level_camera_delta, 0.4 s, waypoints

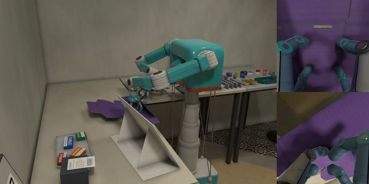R 12 661 1682, -38 90 -23, -74 -44 -50, 0, tips 0 6 120, 20 0 91, 0 19 91, -20 0 91. L -36 703 1566, 0 100 0, -46 0 -89, 66, tips 0 39 123, 39 0 123, 0 -40 123, -40 0 123. Base. Camera 1538, 0 34 94, 100 1 0

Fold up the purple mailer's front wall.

R502498502499500501503t500496502i500500501m500500500r500500500 L502509499500501500499t500500501i502500502m500501500r501500500 B500500500
